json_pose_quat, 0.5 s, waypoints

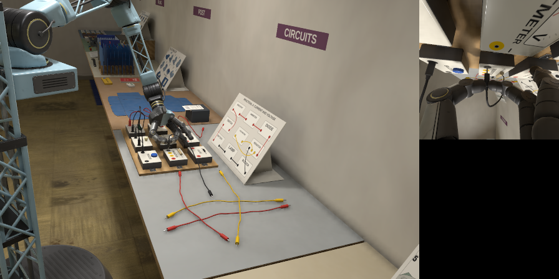R 557 -178 82, -28 -74 -62, 94 -35 0, 3, tips 0 -19 159, 30 94 176, 0 8 162, -30 94 176. Base. Camera -431 -1201 712, 72 58 -39, 65 -75 8
{"arm": {"position": [0.557, -0.178, 0.082], "rotation": [0.248, 0.739, 0.512, -0.360], "gripper": 0.003, "thumb": [0.000, -0.019, 0.159], "index": [0.030, 0.094, 0.176], "middle": [0.000, 0.008, 0.162], "ring": [-0.030, 0.094, 0.176]}, "base": [0.000, 0.000, 0.000]}

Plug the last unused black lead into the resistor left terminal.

{"arm": {"position": [0.556, -0.178, 0.073], "gripper": 0.000, "thumb": [0.000, -0.010, 0.153], "middle": [0.000, -0.006, 0.153]}, "base": [0.000, 0.000, -0.001]}
